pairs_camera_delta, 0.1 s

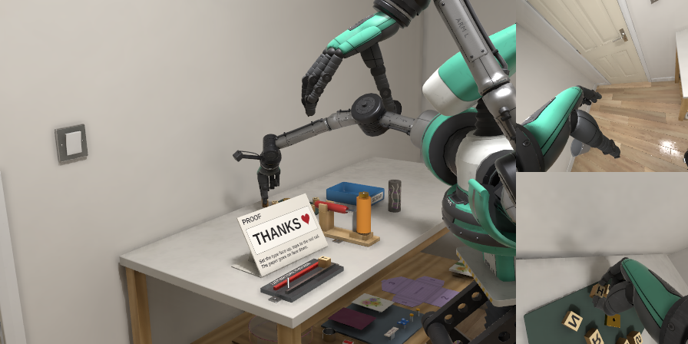R 21 87 2027, 4 97 25, -10 -25 96, 11, tips 15 28 124, 16 64 125, 6 44 72, -10 40 64, -21 39 58. L 137 -100 919, 3 97 25, 100 -2 -4, 96, tips 15 12 123, 21 -106 124, 4 -106 125, -13 -107 122, -28 -104 102. Base. Camera 652, -4 -97 -25

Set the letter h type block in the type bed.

R: position x=+0 y=-15 z=-5 rotation rx=-0.1 ry=+0.0 rz=+0.0 grip=-11 thumb thumb_x=+2 thumb_y=+16 thumb_z=-5 index index_x=+2 index_y=-17 index_z=-6 middle middle_x=+0 middle_y=+0 middle_z=-3 ring ring_x=+0 ring_y=+0 ring_z=-3 little little_x=+1 little_y=+1 little_z=-3 | L: position x=+0 y=+0 z=+0
